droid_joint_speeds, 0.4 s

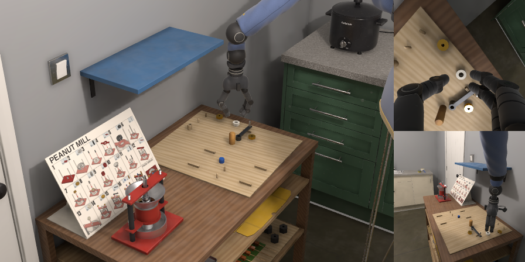R joints 90 76 -128 86 -52 2 -92, 577 -770 877, 0 -1 -100, -98 -22 0, 44, tips 0 -34 176, 15 32 178, -15 32 178. Torso joints 922. Base. Camera 714 1522 2129, 1 -86 -51, -100 0 -1

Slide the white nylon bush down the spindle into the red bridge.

[-0.35, -0.05, 0.24, -0.09, 0.10, -0.02, -0.02, 0.71, 0.000, 0.000, 0.000, 0.000, 0.000, 0.000, 0.000, 0.000, 0.000, 0.010, 0.000, 0.000, 0.000]
